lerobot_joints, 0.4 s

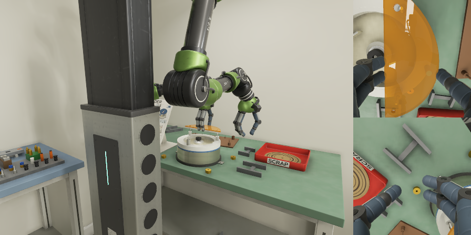R joints 0 -28 127 -26 -68 -138, 337 -267 163, 0 0 -100, -77 64 0, 30, tips 0 -24 145, 12 23 146, -12 23 146. L joints -50 -5 106 -31 -75 -128, 378 -43 149, 1 0 -100, 100 1 1, 69, tips 0 42 145, 12 -44 147, -12 -44 146. Torso joints 826. Base. Camera -543 -542 409, 79 58 -20, 59 -81 -1
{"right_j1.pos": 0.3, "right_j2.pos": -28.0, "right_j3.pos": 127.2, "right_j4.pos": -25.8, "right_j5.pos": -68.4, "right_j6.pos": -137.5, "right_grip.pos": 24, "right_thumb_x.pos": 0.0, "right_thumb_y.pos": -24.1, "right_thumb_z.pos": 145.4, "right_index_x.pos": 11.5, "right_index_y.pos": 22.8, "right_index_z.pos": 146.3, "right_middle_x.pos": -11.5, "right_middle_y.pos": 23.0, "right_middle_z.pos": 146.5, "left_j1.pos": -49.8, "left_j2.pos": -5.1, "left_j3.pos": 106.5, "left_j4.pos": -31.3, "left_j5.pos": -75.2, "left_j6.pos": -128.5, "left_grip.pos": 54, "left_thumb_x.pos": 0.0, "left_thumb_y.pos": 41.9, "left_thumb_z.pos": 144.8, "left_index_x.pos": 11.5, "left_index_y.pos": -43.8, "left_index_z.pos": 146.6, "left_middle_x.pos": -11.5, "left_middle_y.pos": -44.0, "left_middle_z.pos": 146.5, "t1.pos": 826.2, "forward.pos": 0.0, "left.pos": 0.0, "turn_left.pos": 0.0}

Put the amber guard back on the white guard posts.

{"right_j1.pos": 0.3, "right_j2.pos": -28.0, "right_j3.pos": 127.1, "right_j4.pos": -25.8, "right_j5.pos": -68.4, "right_j6.pos": -137.5, "right_grip.pos": 24, "right_thumb_x.pos": 0.0, "right_thumb_y.pos": -24.1, "right_thumb_z.pos": 145.3, "right_index_x.pos": 11.5, "right_index_y.pos": 22.9, "right_index_z.pos": 146.2, "right_middle_x.pos": -11.5, "right_middle_y.pos": 23.0, "right_middle_z.pos": 146.1, "left_j1.pos": -49.1, "left_j2.pos": -4.6, "left_j3.pos": 105.6, "left_j4.pos": -30.5, "left_j5.pos": -75.2, "left_j6.pos": -129.7, "left_grip.pos": 43, "left_thumb_x.pos": 0.0, "left_thumb_y.pos": 25.6, "left_thumb_z.pos": 143.0, "left_index_x.pos": 11.5, "left_index_y.pos": -28.5, "left_index_z.pos": 144.7, "left_middle_x.pos": -11.5, "left_middle_y.pos": -28.7, "left_middle_z.pos": 144.7, "t1.pos": 826.2, "forward.pos": -0.1, "left.pos": -0.1, "turn_left.pos": 0.0}
